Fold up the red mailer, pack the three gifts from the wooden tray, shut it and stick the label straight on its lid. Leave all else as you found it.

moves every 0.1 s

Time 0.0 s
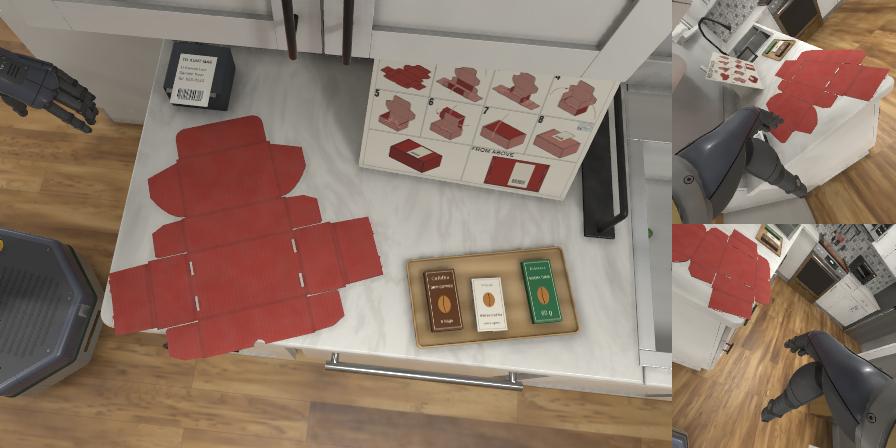C573 R348732267500600500598500478096t515488623i521606624m504606625r487607622l472604602e286710209 L379716367500600500403500522096t515512623i521394624m504394625r487393622l472396602e314713421

R499499500 L499499500
B500499501
B501496503
B503492507
B504487511
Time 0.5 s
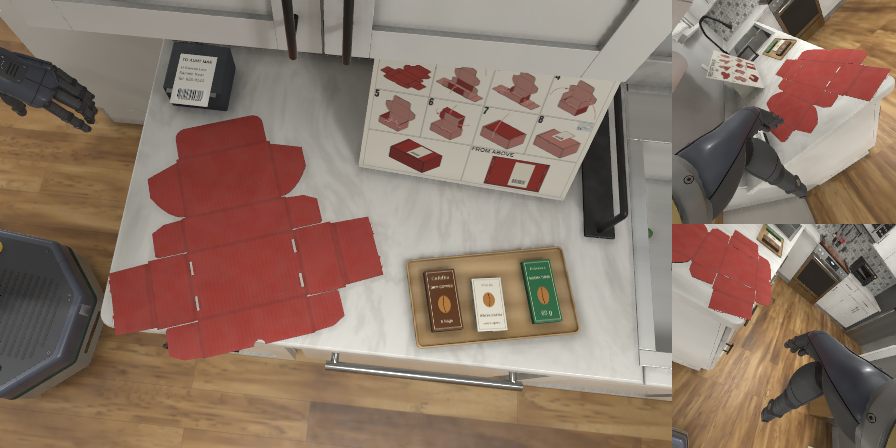C573 R349731267500600500598500479096t515488623i521606624m504606625r487607622l472604602e287710208 L378716368500600499402500521096t515512623i521394624m504394625r487393622l472396602e314713420

B505483514
B506480518
R498500498 L498499498 B508476521
B509472524
B510468528
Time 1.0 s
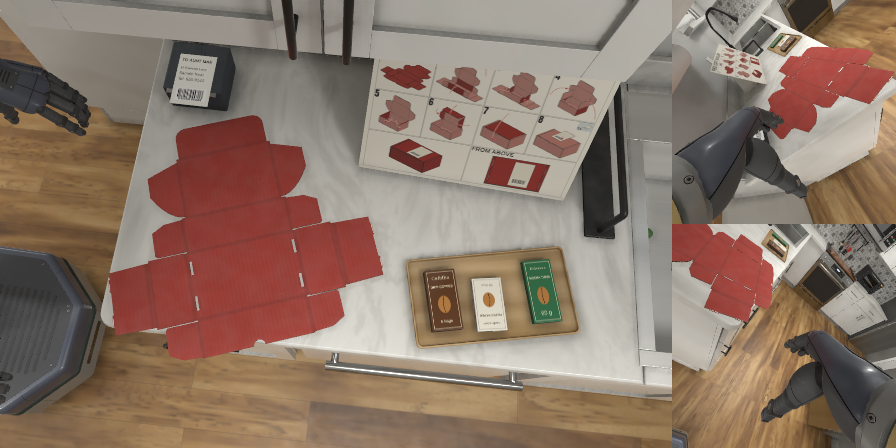C573 R354731262500600500599500487096t515488623i521606624m504606625r487607622l472604602e297710199 L376716365500600500401500513096t515512623i521394624m504394625r487393622l472396602e307713413

B511465531
B513462534
B514458536
B515455539
B516452542
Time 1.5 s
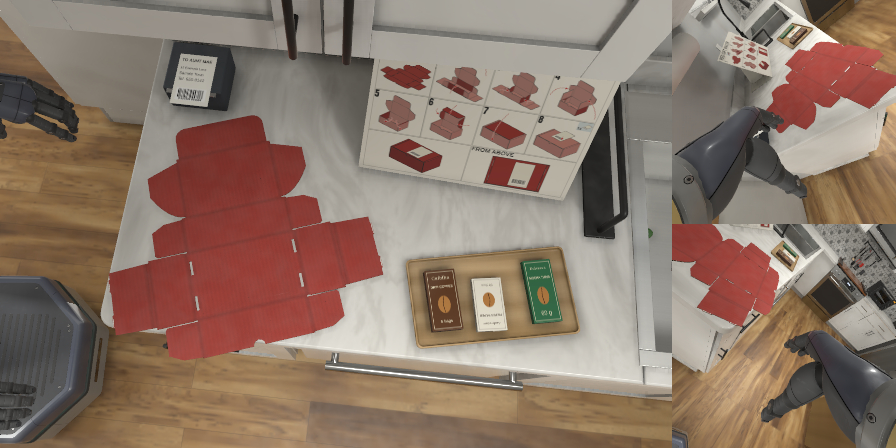C573 R364732255500600500600500501096t515488623i521606624m504606625r487607622l472604602e315710185 L372716360500600500400500499096t515512623i521394624m504394625r487393622l472396602e298713398

B517449545
B518446547
B519444549
B520442552
B521440554
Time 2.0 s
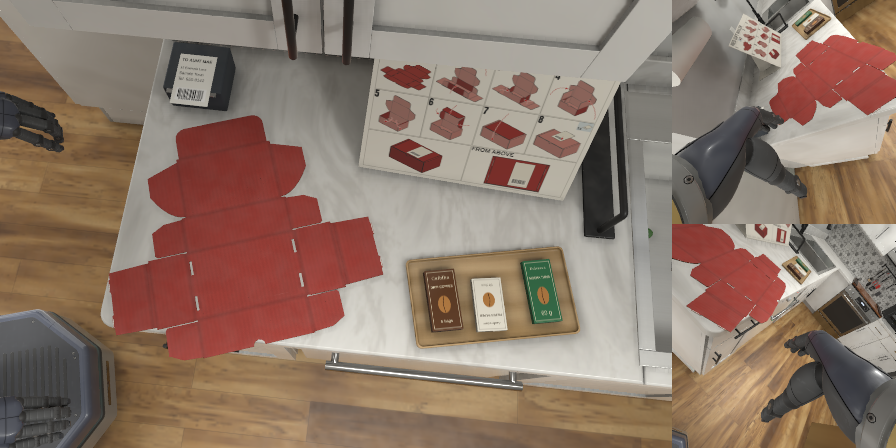C573 R380731248500600500598500520096t515488623i521606624m504606625r487607622l472604602e344710171 L367716352500600500402500480096t515512623i521394624m504394625r487393622l472396602e287713377

B522438555
B522436556
B523434558
B524433560
B524432560
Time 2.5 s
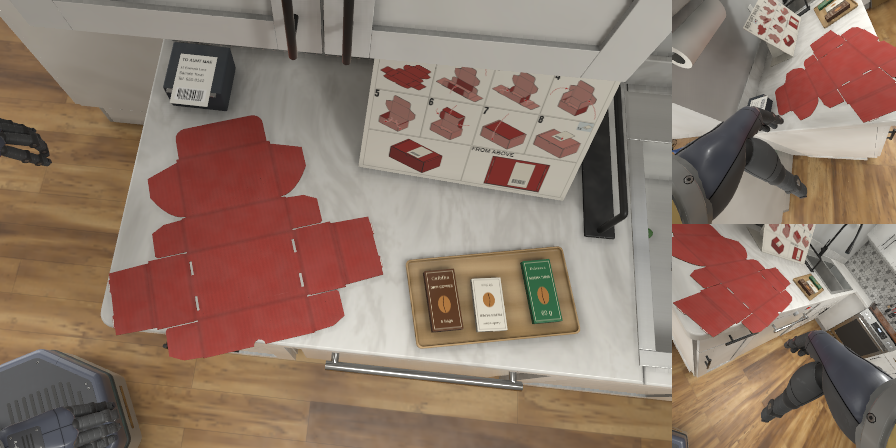C573 R399731243500600500591500541096t515488623i521606624m504606625r487607622l472604602e381710160 L364716342500600500409500459096t515512623i521394624m504394625r487393622l472396602e281713349

B524431561
B525430562
B525430562
B525430562
B525430562
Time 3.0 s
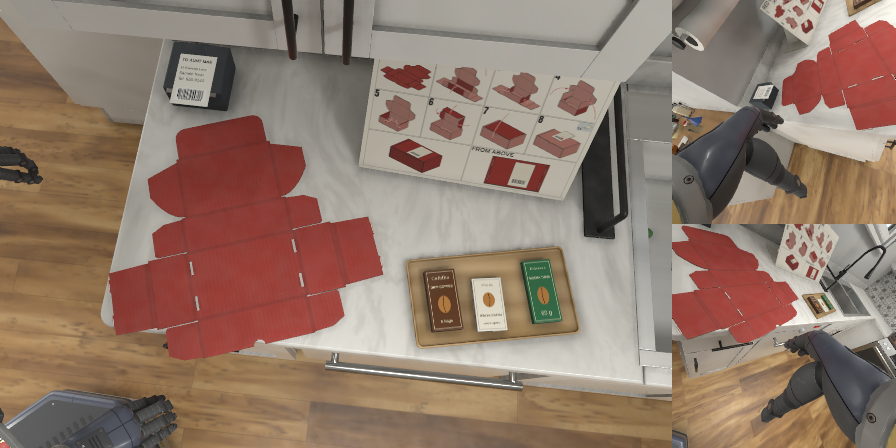C573 R421732243500600500579500561096t515488623i521606624m504606625r487607622l472604602e422710159 L363716331500600500421500439096t515512623i521394624m504394625r487393622l472396602e280713318

B525430562
B524430561
B524431561
B524432560
B524433559
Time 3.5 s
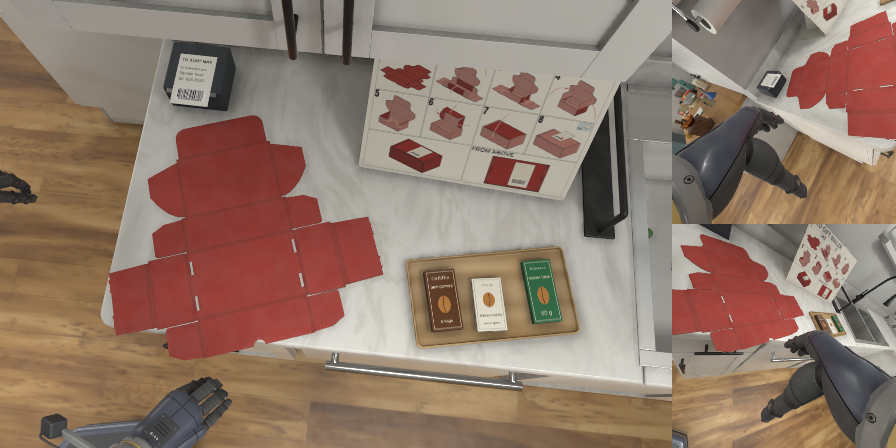C573 R441731248500600500562500578096t515488623i521606624m504606625r487607622l472604602e463710167 L364716320500600500438500422096t515512623i521394624m504394625r487393622l472396602e287713288

B523434558
B522436557
B521438555
B521440553
B520442551
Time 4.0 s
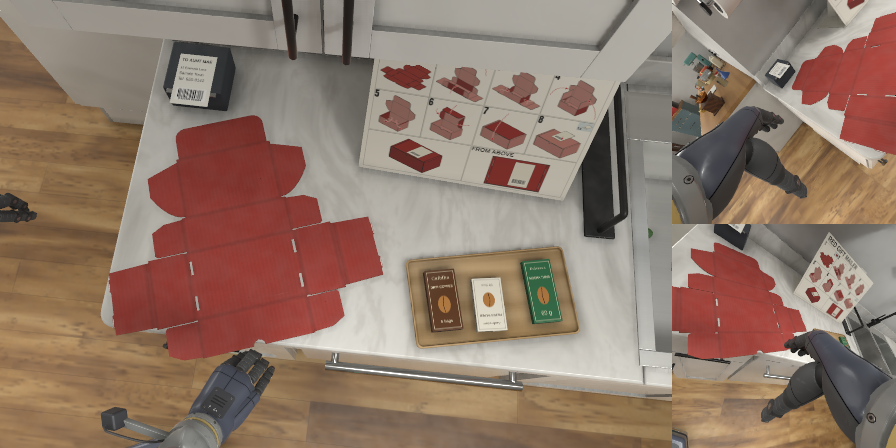C573 R458731257500600500544500590096t515488623i521606624m504606625r487607622l472604602e497710182 L368716311500600500455500410096t515512623i521394624m504394625r487393622l472396602e299713263

B519444549
B518447547
B517450545
B516453542
B515455539
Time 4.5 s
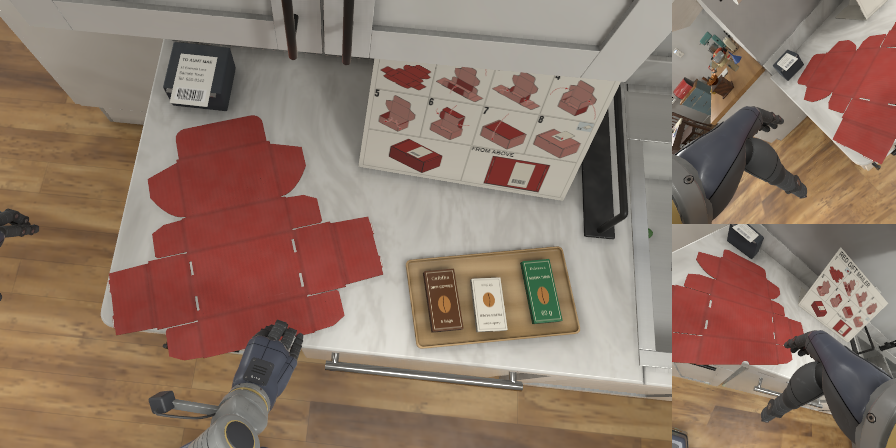C573 R471732267500600500528500596096t515488623i521606624m504606625r487607622l472604602e522710200 L372716304500600500472500404096t515512623i521394624m504394625r487393622l472396602e313713245

B514458536
B512462533
B511466530
B510469527
B509473524
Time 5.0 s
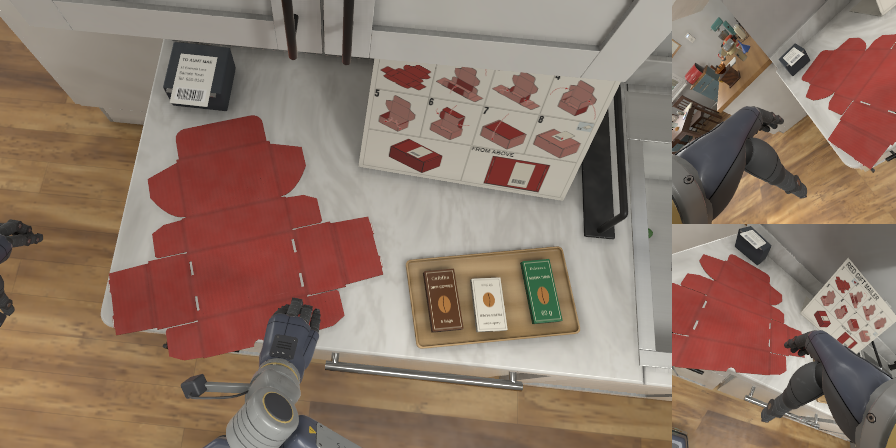C573 R478732275500600500517500599096t515488623i521606624m504606625r487607622l472604602e538710215 L376716300500600500483500401096t515512623i521394624m504394625r487393622l472396602e325713234

B507477521
B506480517
B505484513
B503488510
B502492507
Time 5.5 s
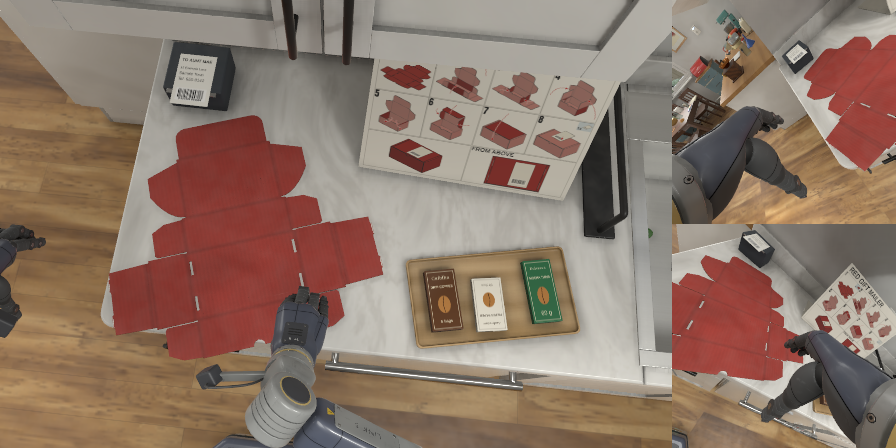C573 R481732278500600500511500599096t515488623i521606624m504606625r487607622l472604602e545710223 L378716299500600500489500401096t515512623i521394624m504394625r487393622l472396602e331713229

hold
hold
hold
hold
hold
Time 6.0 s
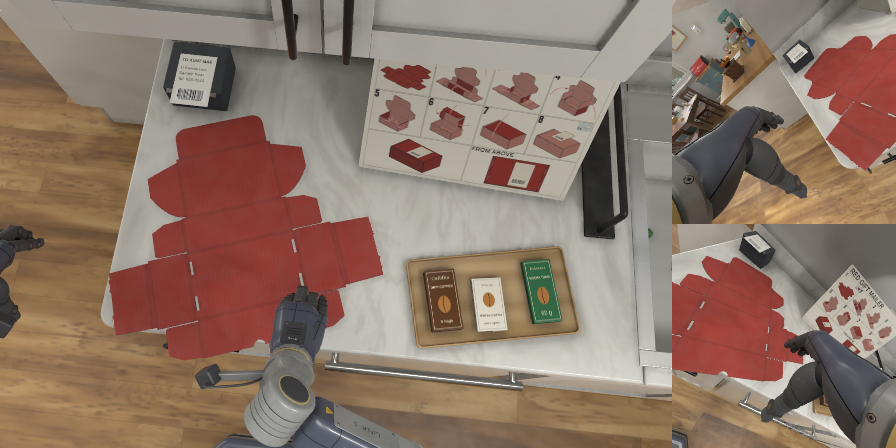C573 R481732279500600500511500599096t515488623i521606624m504606625r487607622l472604602e546710224 L377716298500600500489500401096t515512623i521394624m504394625r487393622l472396602e332713228

hold
R501499499
Re500501502 Le500500502
Re499503503 L500498499e500501504
Re499505505 Le500503507
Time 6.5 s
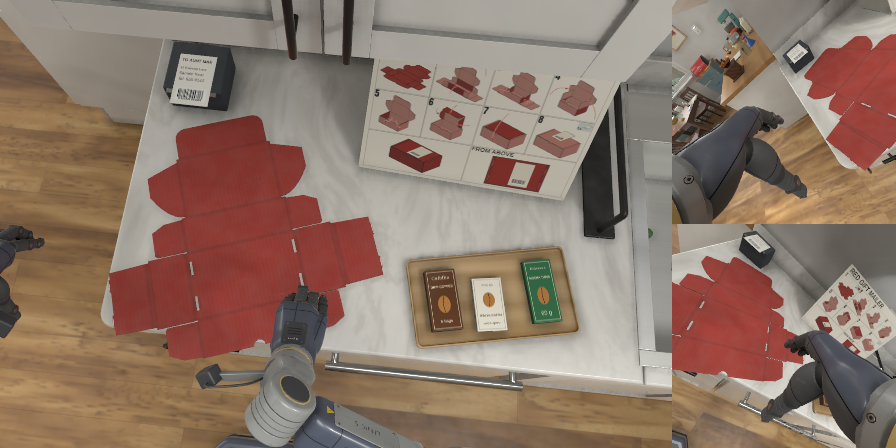C573 R481731279500600500511500599096t515488623i521606624m504606625r487607622l472604602e545710224 L378716299500600500489500401096t515512623i521394624m504394625r487393622l472396602e332714229

Re499506506 Le500504508
Re498507507 Le500505508
Re498507507 Le500504507
Re498507506 L500499498e500504507
Re498506505 Le500504506
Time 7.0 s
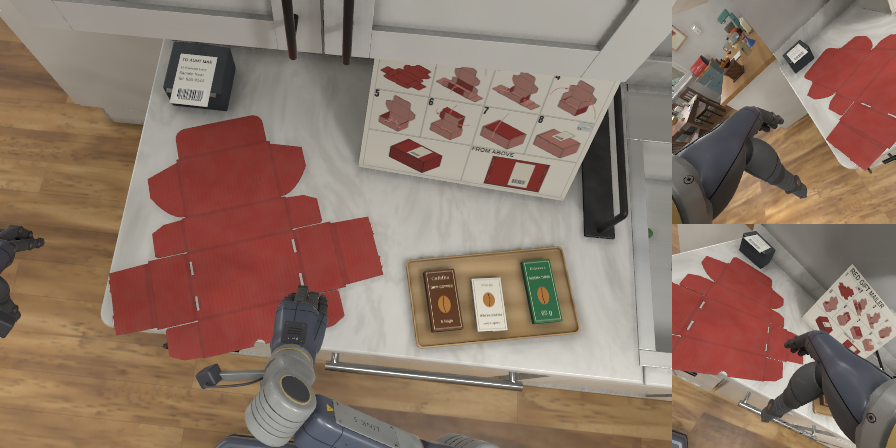C573 R481731279500600500511500599096t515488623i521606624m504606625r487607622l472604602e545714228 L378716298500600500489500401096t515512623i521394624m504394625r487393622l472396602e331716233

Re498505504 L501500499e501503505
R500500499 Le500501503
hold
hold
hold
hold
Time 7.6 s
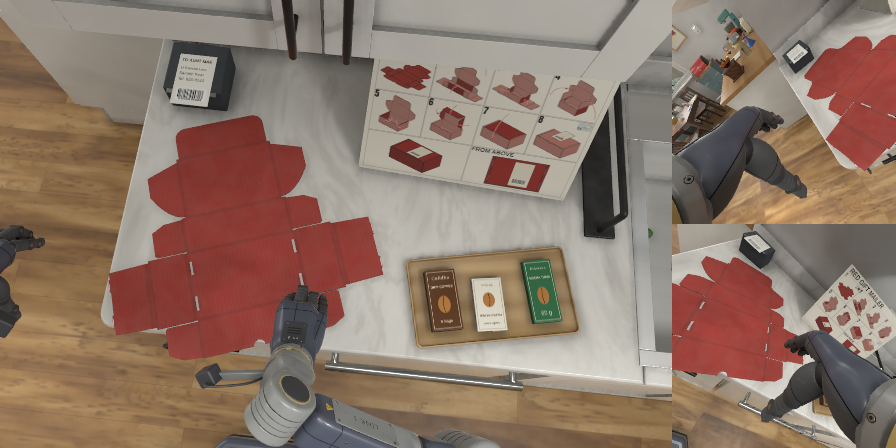C573 R481731279500600500511500599096t515488623i521606624m504606625r487607622l472604602e544715229 L378716299500600500489500401096t515512623i521394624m504394625r487393622l472396602e331717234

Lt501500500i500499500
Lt520488503i501493497m500496500r500499500
Lt550458495i502483492m500486497r499491497l499498499
Lt559428477i504468479m500466488r498484494l495492495
Lt535411458i505470478m500466485r496470483l491486489
Lt495421455m500471482l490485486
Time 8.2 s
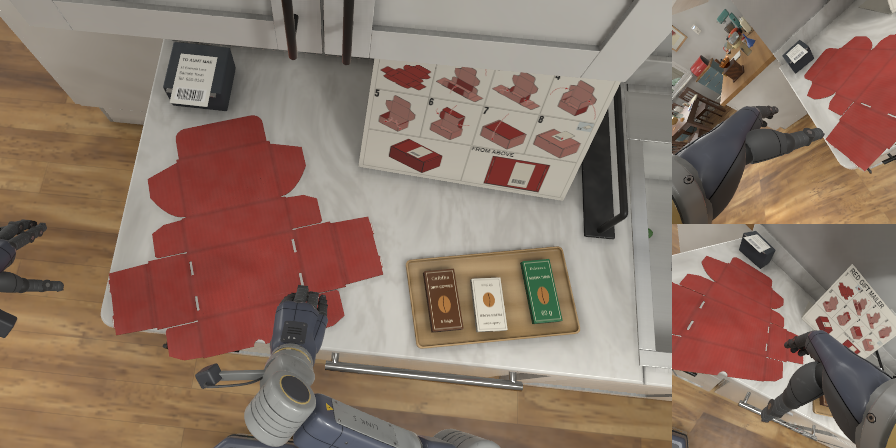C573 R481732279500600500511500599096t515488623i521606624m504606625r487607622l472604602e544716229 L378716299500600500489500401066t579446604i525368609m504363616r485375615l467389598e331717234

Lt478451471i502491491r497485488l493490490
Li501495494m501491492r499494494
Lt491493496m501496496r499494494l498497496
Rt501500500i500501500 Lt496497499i500496496r499495494l499498497
Rt520512503i501507497m500504500r500501500 Lm500498497l499498497
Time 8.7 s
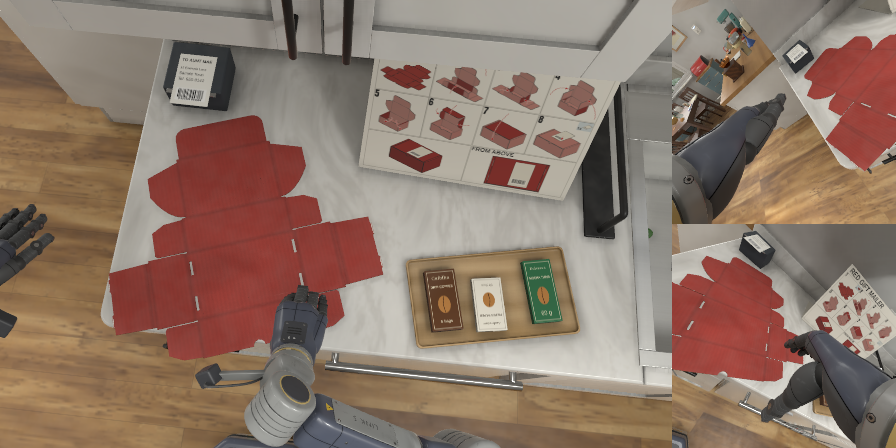C573 R481732279500600500511500599096t515488623i521606624m504606625r487607622l472604602e544716229 L378716299500600500489500401027t557397575i526361602m505348604r482356599l461379588e331717234

Rt550542495i502517492m500514497r499509497l499502499 Li500499499m500497497
Rt559572477i504532479m500534488r498516493l495508495 Lt501500500i500499499r500501500
Rt535589458i505530478m500534485r496530483l491514489 Lt500500499i500499499r500501500
Rt495579455m501529482l490515486 Lm500499498r500497495
Ri502509491r497520484l493510490 Lt497499500m500500499
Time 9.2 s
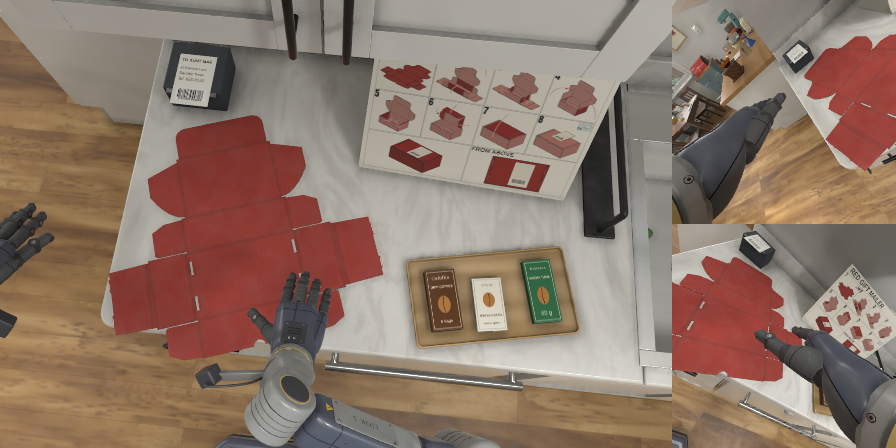C573 R481732279500600500511500599045t576581588i526637605m504645611r484635607l464617593e544716229 L378716299500600500489500401030t557397574i526358599m505346601r483361604l460380588e331717234

Rt481522487i501505494m500509491r498510490l497505494 Lt494498500i500499499m500501501
Rt491508495l498503496 Lt496498500
R503502502500499500500t495503499i500504496l499502497 L502503498t501500500i500499499
R512511515499494500500 L510518497499498500500i500499499
R521520528498490500500i500503496 L519533497498496500500
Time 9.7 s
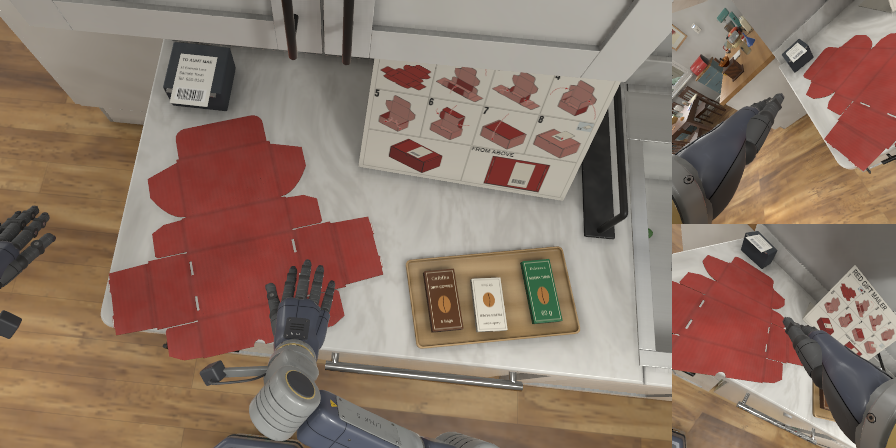C573 R483734282501600499507501600028t555604575i526641601m504653602r482645598l461620589e545717227 L379720298500600499490499401029t555396574i526357598m505347602r483358601l460379588e332719234

R526524534498488500500i500501499 L523538497498496500500t501501500i500499499
R526524536499487500500e507511487 L523539497498496500500t501501500
R525523535499487500500i500500499e504507492 L522539497498496501500
R525523534499488500500i500501499e500506497 L521539496498496501500
R525524534499488500500i500502497e496505502 L522539496498496500500
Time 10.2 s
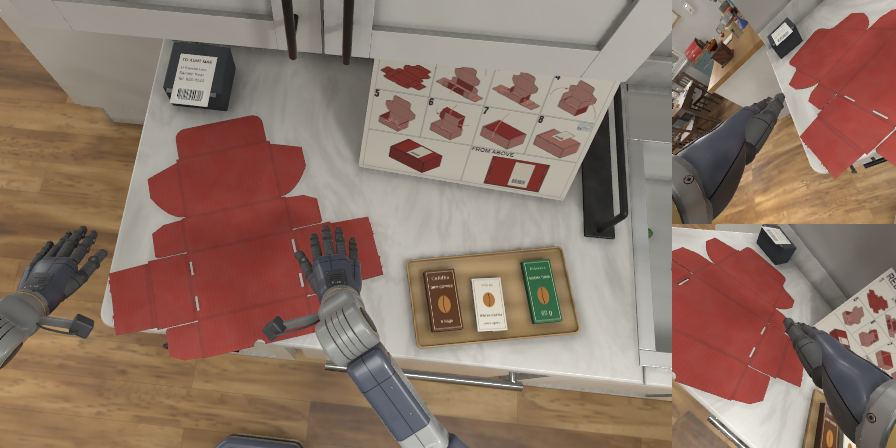C573 R497747301501600495484505599028t555604575i526641600m504653602r482645598l461620589e548723222 L391742297500600495498495400030t556397574i527356597m505347602r483358601l460379588e338731233

R524524535499488500500e493503506 L521538496498496500500t499499500
R523524534499488500500 L518535497498496500500
R521524530499489500500i500499500 L515532497499497500500
R517523523499492500500i500499500 L511528497499498500500
R512522515500494500500i501503495 L507523498t501500500e504510495
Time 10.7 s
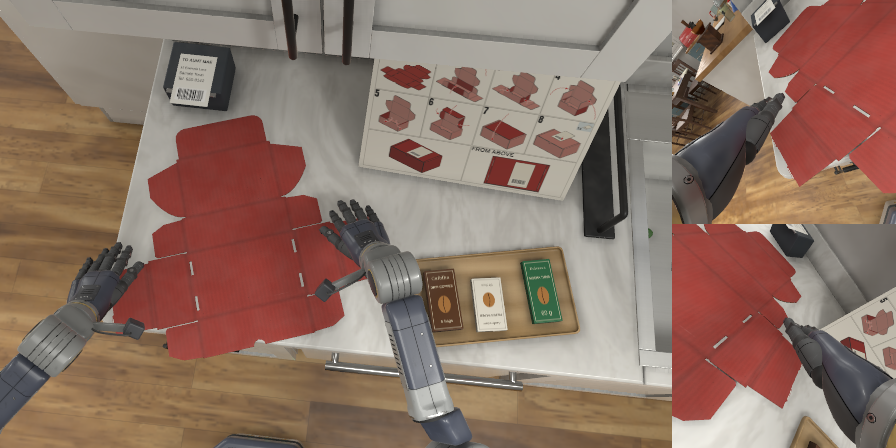C573 R509760318503600491464509593027t555604575i526638603m504653602r482645598l461620589e543724227 L401761295500600491504491400029t555396574i527356597m505347602r483358601l460379588e344741231

R506520507 L503519498500499500500e501507495
R502518502501499499500 L500517498
R501517499 L500516498
R500516498i500503496 L500514498t498500500
R500509499i500499500 L500508499
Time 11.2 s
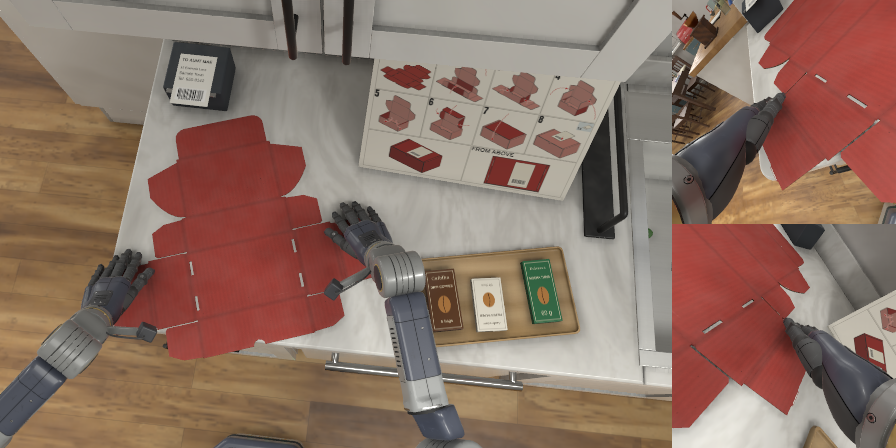C573 R510770320504600492461508592029t555604575i527641601m504654601r482645598l461620589e541728226 L402770295500600492505492400031t557397574i527356597m505346601r483358601l460379588e344745228

Ri500503496 Lt499500500m500501501
R500502499499500500500m500498502 Lr500497496l500498497
Ri500504494m501498503 Lr500497495
Lt498499500m499502502r500497495e498496502
Ri500503494m500497504 Lt500499500r499497494e491486505
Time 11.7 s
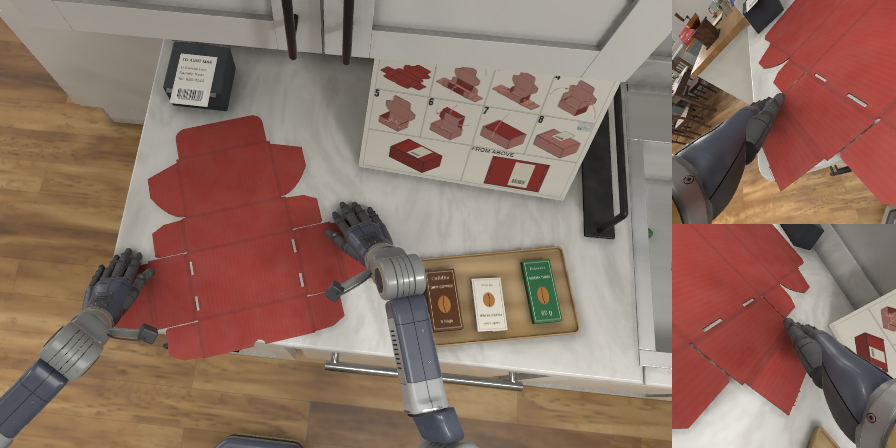C573 R511771320503600493461507592030t555604575i526642599m505655600r482645598l461620589e541729226 L402771295500600493505493400031t556396574i527356597m505345600r483357600l461379588e344745227

Ri500500499 Lt501500500m499503503r499497494e485476509
Ri500501498m500496504 Lr499497494e483471510
Lm500503504r500500499e484469510
Ri500501500 Lt499500500r500501500e486467510
Rm500496504 Le489469510
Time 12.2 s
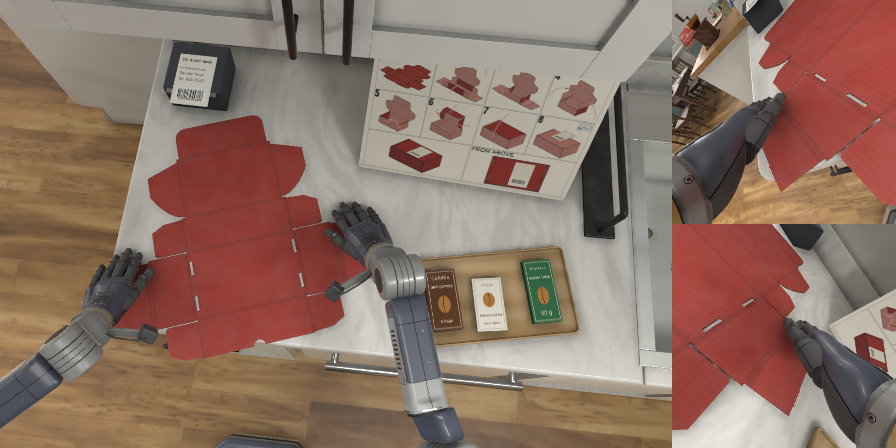C573 R510771320503600494461507592031t555604575i527644596m504655600r482645598l461620589e541729226 L402771295500600493505493400030t556396574i527356597m504345601r482358601l461379588e336730232

Lm500504504r500498497
Rm500496505 Lm500504504r500497496
Le500496502
Lr500496495
Rm500495506 Lm500504505r500496495
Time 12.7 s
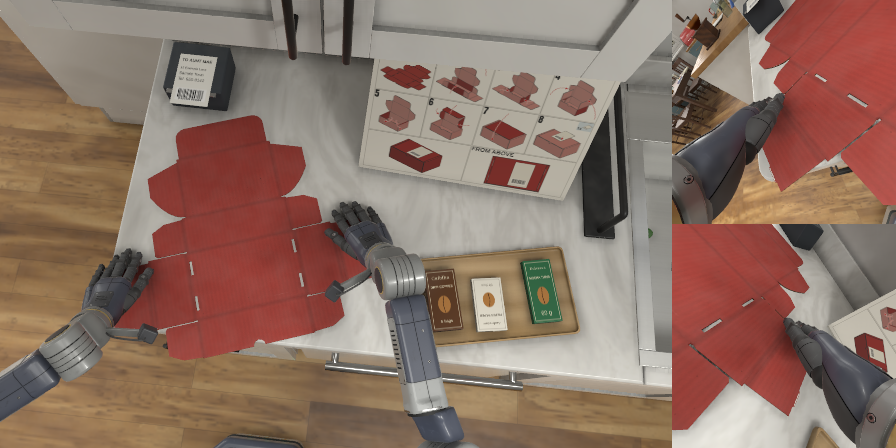C573 R510771320503600494461507592030t555604575i526644597m504654601r482645598l461620589e541729226 L402771295500600493505493400030t555396574i527356597m504346601r483358601l461379588e334725233

R500501497 L499502498r500496494
R499501486498503500500 L498502497498503500500
R499502474498506500500e512506483 L497502495498506500500
R499502468498507499500 L497502494498507500500m500505506r499497497
R499502467498507499500 L497502493498508499500m501506507
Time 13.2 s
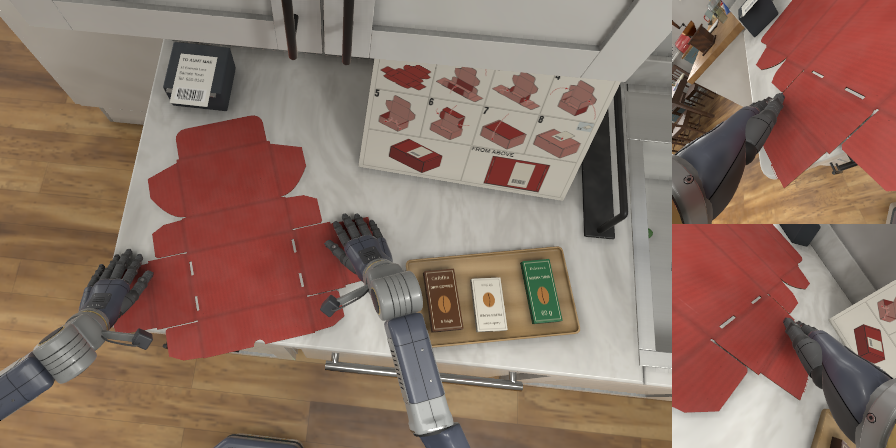C573 R510771312503600494468507594030t555604575i526644597m504654601r482645597l461620589e545731219 L400771294499600493498493400031t555396574i527356597m503345600r483356599l461379588e332724231

R499503467498507500500 L497502493498508499500
R499503467498507500500 L497502494498508500500m502507508
R499503467497507500500e508508480 L498502493498508500500m502508508r500501500
R499503467497507500500 L498502493498508500500i500503503
R499503467497507499500i500497503 L497503492498509500500m503508508r500501501
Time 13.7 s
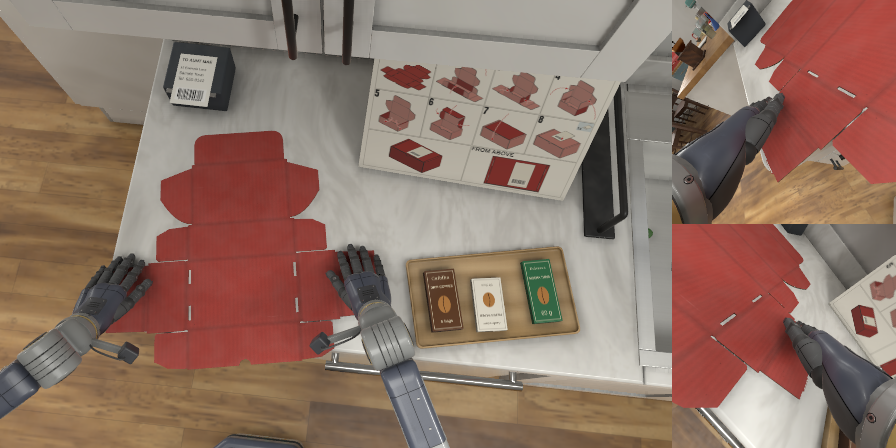C573 R509771295501600494480506598031t555604575i526644597m504655600r482646597l461620589e550738206 L398771292499600494484494401030t555396574i526356597m503345600r482355597l461379588e328724226

R499503468497506500500i500497502 L497503491497508500500i500502501m503508508
R499503469497506500500i500498502m501494506 L497503490497507500500i501499498m503508509
R499504471497506500500i500501499 L498503490497506501500m503508509
R499504473497505500500m500493507r501499500e501505485 L499503490497504501500i500500499m503508509
R500503476497504500500i500500499m500492508e502503487 L499503490i500500501m503509510
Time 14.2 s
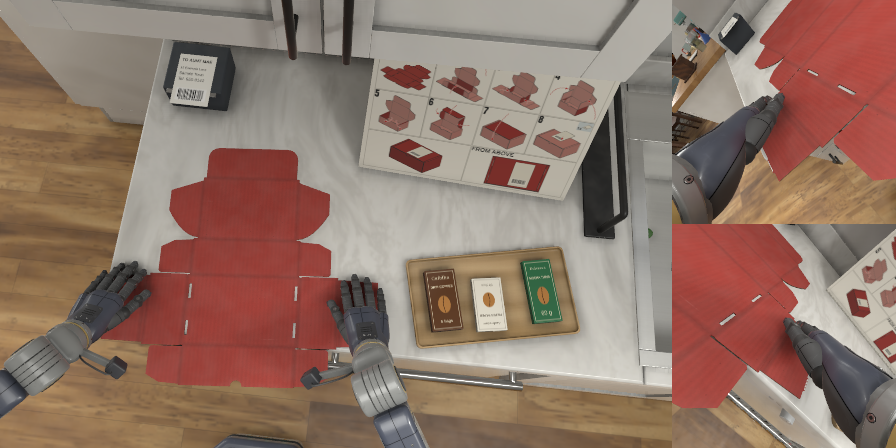C573 R508771280500600494491506599031t555604575i527644597m505655600r482646597l461620589e550744194 L397771288498600494474494404031t555396574i527356596m504345600r482355598l461379588e326724221

R500503479r500500499e501503489 L500503490i500500501
R499502481i500500499r500499501e500502492 L500502490497501500500m502510511
R499495489i500499500m500492508r499500500e502496501 L500495494
R500487497i500500501m500492509r500500501 L499488500497502501500i500501501m501510511
R496481496500493501500m500492508 L495487508500508500500e496487502
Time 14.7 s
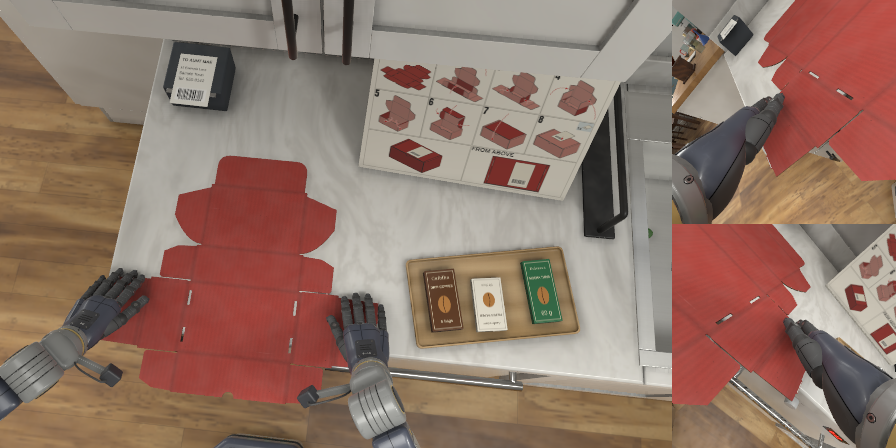C573 R508768274500600493492507599027t555604575i527643596m505648607r482645597l461620588e551744191 L396769286498600493472493404027t555396574i527356597m506351608r482355598l460379587e325723220

R491481490504486502500m499500500 L489489515503514498500m500507506
R484489482506483502500m500506494 L488493518505516497500m499497497
R477500478506482503500l500502497 L491497519505517497500m498494494
R474507478505482504500m500505495 L493501521504518497500m498493493
R474509478505483504500e492511476 L494504523503518497500m499494493
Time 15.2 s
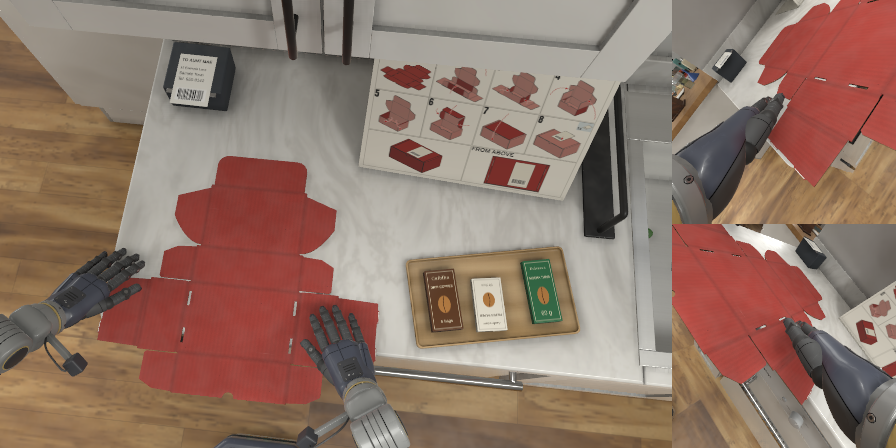C573 R498765266496600502462497592029t555604575i527643597m504652603r483645597l461620588e550747182 L392766296502600500445501417028t555396574i527357597m505350606r482355598l460378587e323721218

R474509478505483504500 L495505523503518497500l499497496
R474509478505482504500 L495504522504517497500
R474509477506482504500 L495504521504517496500l500498498
R474508477506482504500 L494504521504518497500l500499498
R474508478505482504500 L495505522504518497500l500498498e515504523
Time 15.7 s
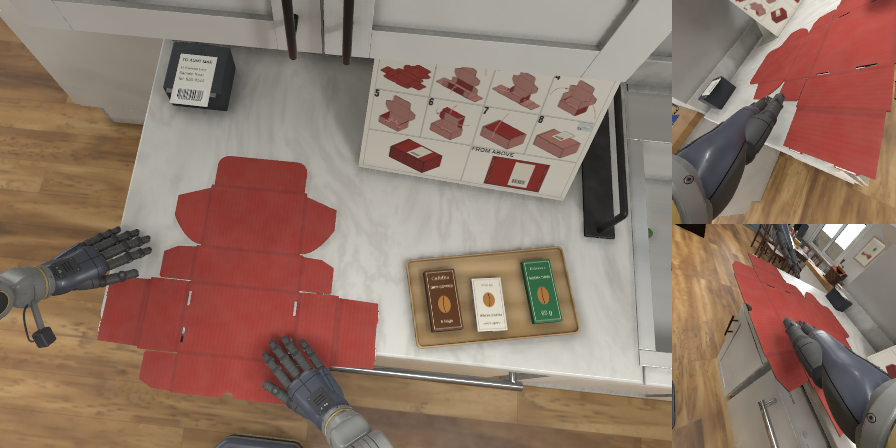C573 R483770254487599510434484573029t555604575i527643597m504653602r483645597l461620589e545752169 L389769309509599504421510440029t555396574i527357597m504347602r482355598l460377585e328725224

R475509478505483504500 L496505523503518497500l500500499
R475509478505483504500 L496506523503518498500l500501501
R476508480505483504500 L497507523503518499500
R485505487503490502500 L498509524502518499500
R496502495501497501500 L500509522501517500500
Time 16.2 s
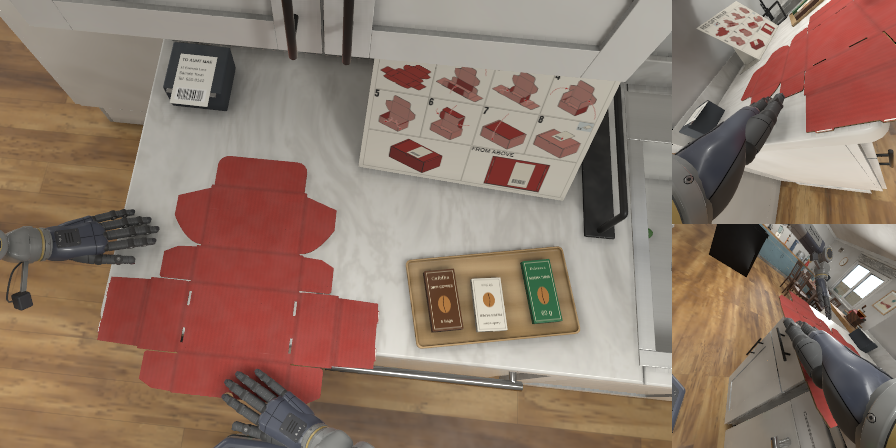C573 R470774245478597514417474550029t555604575i527643597m504653602r483645597l461620589e544752164 L388773323515599504406516471029t555396574i527357597m504347602r482355598l460377585e341725241

L501506513501510500500
R501500499
L498499498500500501500
L498499498
hold
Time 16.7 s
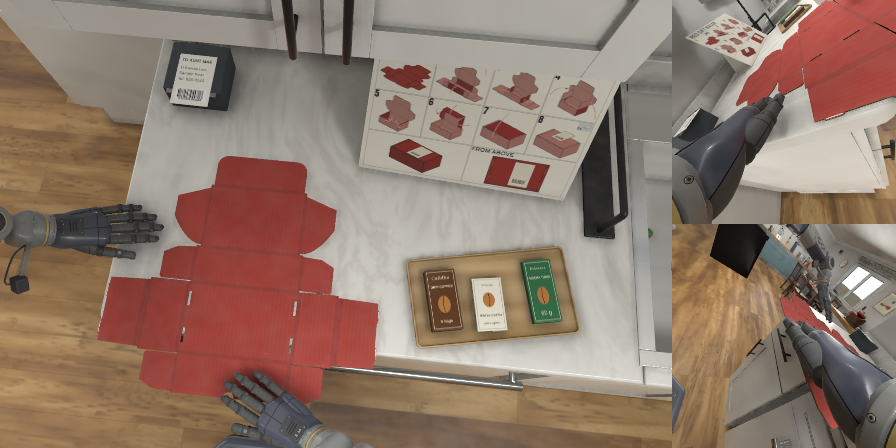C573 R470774244477596514417474550029t555604575i527643597m504653602r483645597l461620589e544752163 L388774326515599503403516480029t555396574i527357597m504347602r482355598l460377585e348722247

hold
R500508499
R500517498 L500499498
R500520498e505494499
R500519498e511489503 L499500498
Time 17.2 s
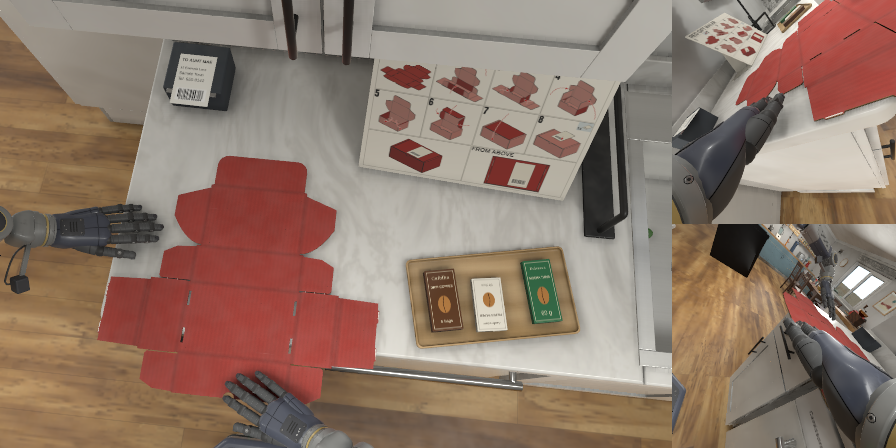C573 R470780244477596514418473550030t555604575i527643597m504654601r483645597l461620589e544751162 L388774326515599503403515480029t555396574i527357597m504347602r482355598l460377585e347723247

R500520498e508492502
R500519499e505495503 L503501499500500499500
R500512499l499502497e504497503 L516505500501501494500
L530509502502503490500
Rl499502497 L537510503502503490500
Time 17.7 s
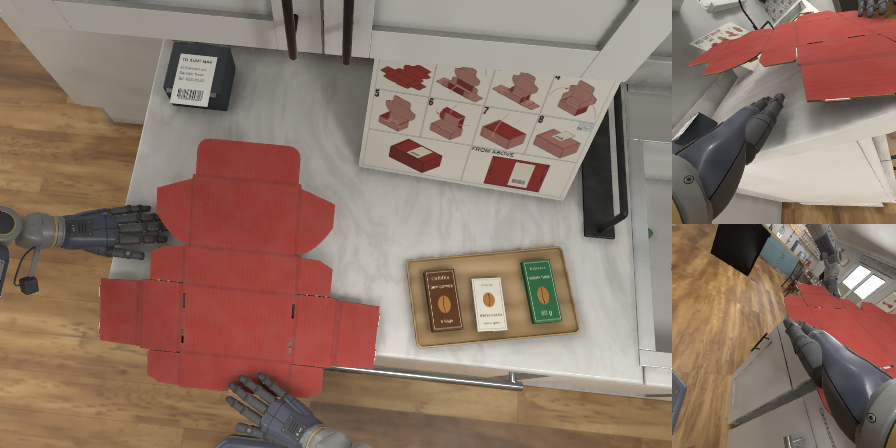C573 R469787244477596514417473550030t555604575i527643597m504653602r483645597l461621588e548748162 L395777327523597504405524482029t555396574i527357597m504347602r482355598l460377585e351726248

Rl499503496 L539508503502503492500e521507509
L539504504502503495500e521501511
Rl499503495 L539502504501504498500
R500500499l499502495 L540501504500504499500
R500497499l499502495 L538500503500503499500
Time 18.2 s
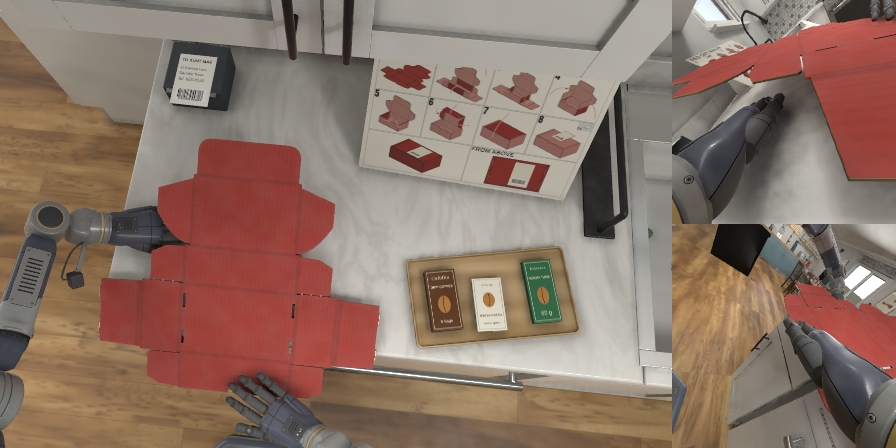C573 R469787244477596514417473550030t555604575i527643597m504653602r483645597l461622586e547748162 L417779329532595503406532489029t555396574i527357597m504347602r482355598l460377585e364727254

R498480501499503500500l498503495e505497508 L523500501
R495463505499507499500r499500500l498503494 L507499500
R487463514500511499500l499502497
R481474525500514500500l500501498
R477486534500514500500
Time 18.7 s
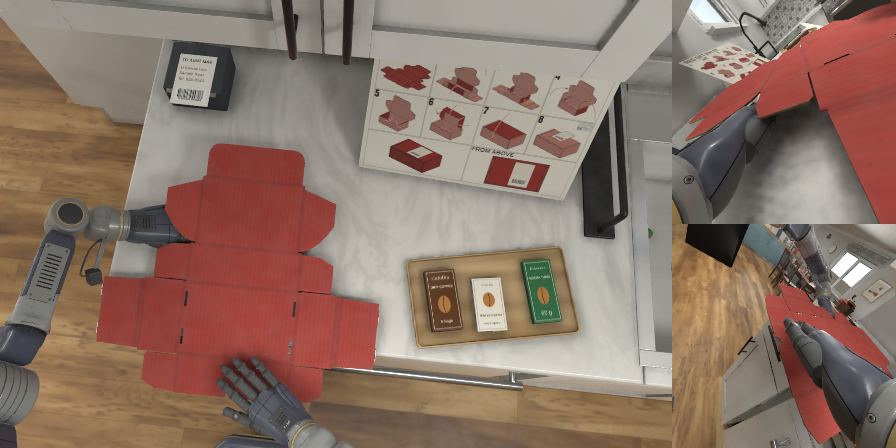C573 R465773251480597516426474562030t555604575i527643597m504653602r482645597l459623585e544753172 L423780330532595503406532490029t555396574i527357597m504347602r482355598l460377585e368727255

R476494539501514500500l500501499e457533539
R475498539501514500500e454529535
R476502536500514500500l500501498e463517534
R481510528501511500500l500502498
R487520519501507500500l500500499
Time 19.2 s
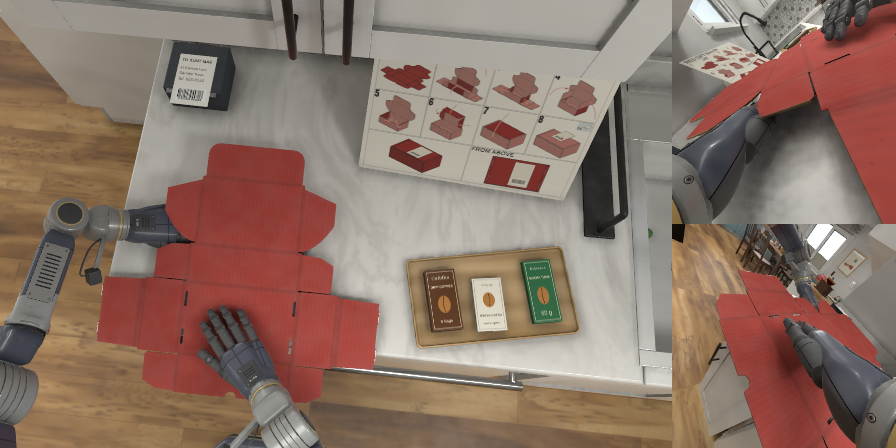C573 R453773271485597520443475578030t555604575i527643597m504653602r482645597l460624584e525765190 L423780330532595503406532490029t555396574i527357597m504347602r482355598l460377585e368727255

R494526510501504500500l500499501
R499527503 L501497497t499500500
R501521499i500500499m500498503r500499501 L501489496501502500500
Ri500498502 L501481494501504500500t501500500i500500499
Rr501496504 L501478490500505500500
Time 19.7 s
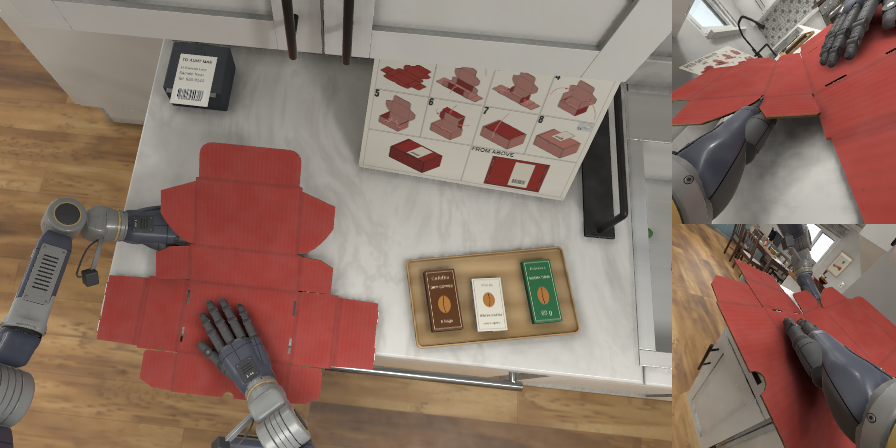C573 R451780274483595526447469579034t555604575i527647593m505659595r482649592l460624584e520768185 L423776328532595503406532493030t554396575i527357597m504347602r482355598l460377585e366726255

Ri500498503m499494508r501495506l501499501 L501480485499505500500
Ri500497504m499492509l501499502 L500483481499506499500
Ri500496505m499491510 L500487477500507499500t503499497e484501494
Ri500495506m499491510r500495507l500498502 L500493475500507500500t505500497e484502492
Rm499493508r500494507l500499501 L499498474500507500500t506500497e486505491
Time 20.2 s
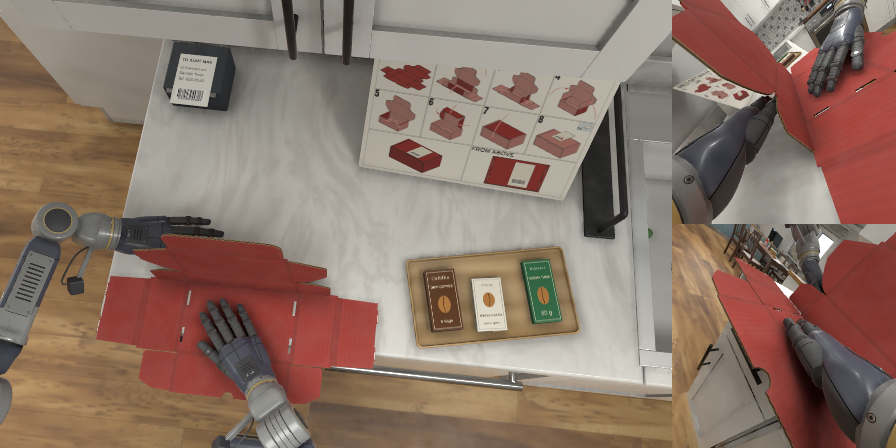C573 R451781274483595526447469579033t555604575i527646593m505657597r482647594l460623586e520768185 L423769319532595499405532503028t551395575i527357596m504347602r482355598l460377585e357727251

R502509497i499494507m499493508r500493508l500498501 L499503475e487509489
Rm499493509r500493508l500500499 L498507478e487511487
Ri499494507m499492509r501492509 L498509482500501500500t509503498
Ri500493508m499492510r501492509 L498509486t507502499
Ri500493508m499490512 L499506491t510504500
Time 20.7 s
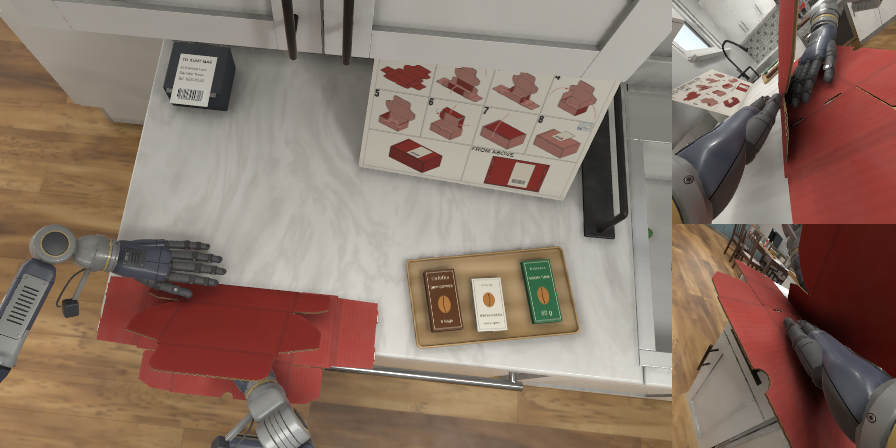C573 R451781274483595526447469579032t555604575i527645595m504656599r482646596l460622585e520768185 L422772308533595498406533506027t552394572i527357596m504347602r482355598l460377585e351731245

Rm499490512r501492509 L500503498t507503501
Rm499489512 L501496508t509504501
Ri500493507m499488512r501492508 L502491518t509504502
Rm499487513 L502492525501498500500t506504502
Rm499489511r501493507 L498495527500496500500t504503502
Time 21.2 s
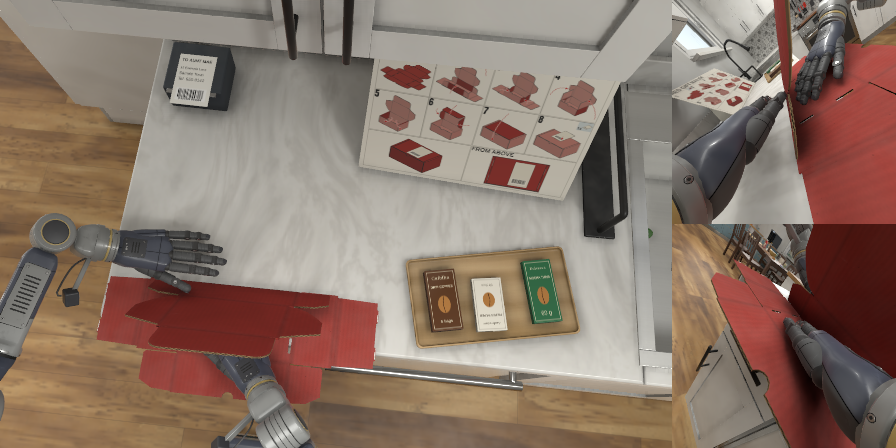C573 R450780275483595527447468579030t555604575i527643597m504654601r482645598l460622585e520768185 L422769315533594498406533505031t560398573i527357596m504347602r482355598l460377585e356728249

Rr501493507 L482500524500496500500t503503501
R503509497m499490510 L465503519501496500500t503502501
R503493497 L454503508501497501500t501500500e490492498
R502477496m499490510 L451501497501498501500t498499500e480494492
R501478497i499496504m499492507 L450499491500498501500t497498500
